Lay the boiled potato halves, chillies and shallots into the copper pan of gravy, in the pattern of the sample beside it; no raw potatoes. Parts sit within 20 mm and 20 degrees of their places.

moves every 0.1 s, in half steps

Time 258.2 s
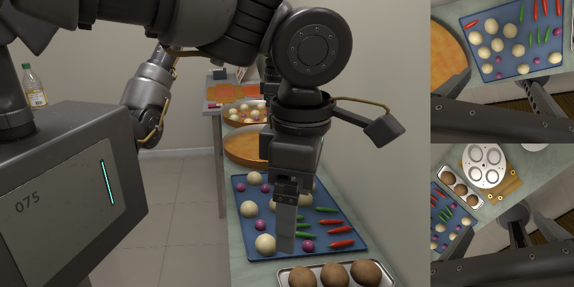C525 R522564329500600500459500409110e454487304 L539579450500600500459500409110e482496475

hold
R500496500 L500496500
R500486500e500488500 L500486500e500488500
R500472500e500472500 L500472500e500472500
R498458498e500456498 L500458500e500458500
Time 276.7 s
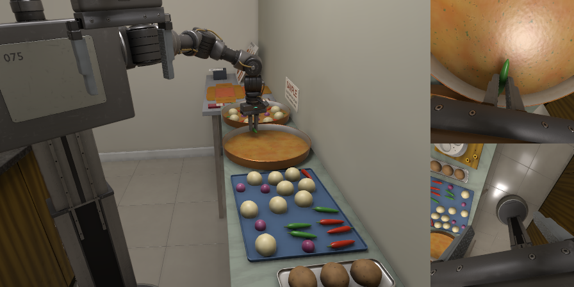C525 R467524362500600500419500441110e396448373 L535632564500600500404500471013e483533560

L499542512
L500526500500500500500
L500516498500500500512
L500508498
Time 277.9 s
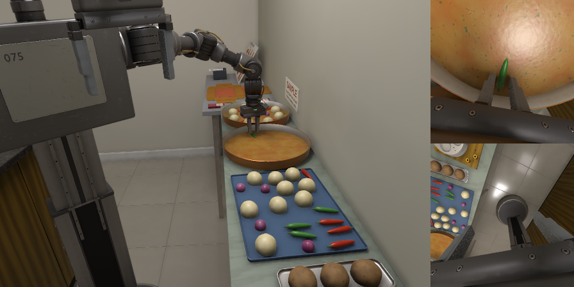C525 R467524362500600500419500441110e396448373 L536634565500600500404500471025e483534559

L519432419500492500500
L529446388500484500500e523490491
L537466366500478500500e547492479
L539484356500474500500e566494468
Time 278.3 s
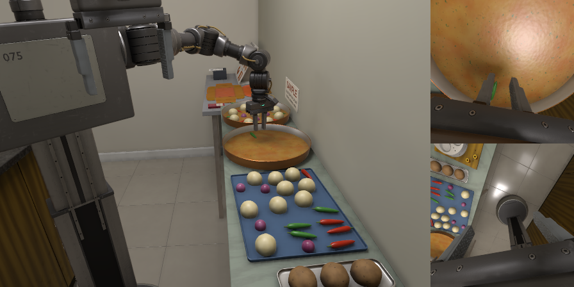C525 R467524362500600500419500441110e396447373 L541624543500600501408501460028e487530558

L535498356500472502500
L535502356498470502500e583494449
L535502356498468500500
L535502356500466500500
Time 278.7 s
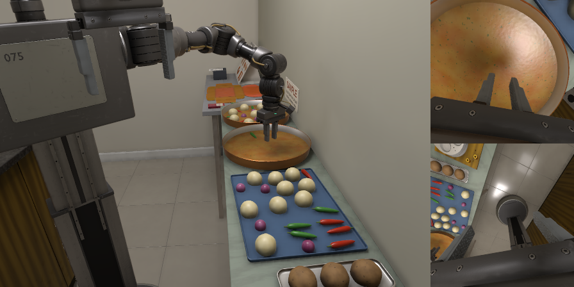C525 R467524362500600500419500441110e396448373 L548625516500600500418500443028e502528549

L535504356500464500500
L537504356498462500500
L537504356498462500500
L537502358500462500500
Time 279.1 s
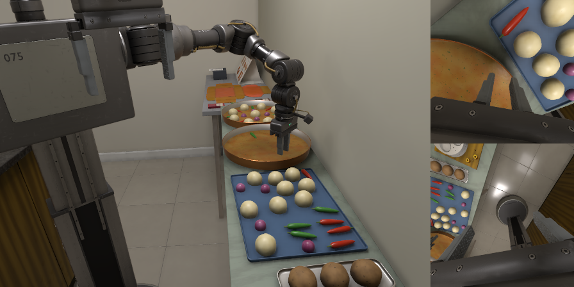C525 R467524362500600500419500441110e396448373 L555626489500600500434500425028e520526532

L537504356500464500500
L535504356498464500500
L535504356498466500500
L535504356500468500500
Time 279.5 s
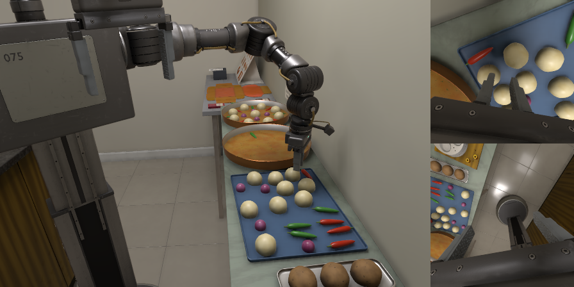C525 R467524362500600500419500441110e396448373 L562626462500600500453500412028e534524509

L537504356500470500500
L535504360500474500500
L532502368498478498500
L529502384500482498500
